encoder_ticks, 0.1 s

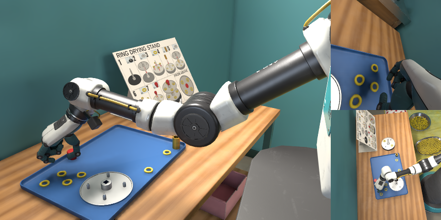R joints 49 -2 53 20 -68 -52, 679 -155 47, 13 -12 -98, 69 73 0, 18, tips 17 24 107, 17 70 108, 6 43 75, -10 40 66, -22 39 60. Torso joints 356. Base. Camera 137 380 502, 36 -85 -39, -92 -39 0
2600,2031,2653,2280,1279,1461,18,17,24,107,17,70,108,6,43,75,-10,40,66,-22,39,60,356,0,0,2048

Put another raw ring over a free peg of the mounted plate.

2597,2031,2611,2287,1323,1443,18,17,24,107,17,70,108,6,43,75,-10,41,66,-21,39,60,356,0,0,2048
